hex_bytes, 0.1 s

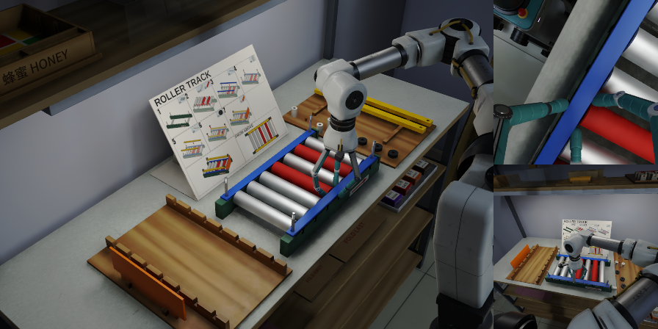R 222 934 1102, 0 100 -1, -76 1 64, 37, tips 0 -17 200, 25 15 199, -25 15 199. Base. Camera 1815, -1 61 79, 100 1 0

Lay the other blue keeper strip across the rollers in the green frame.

800800800800800800DF0800800800800800800800800800800800800
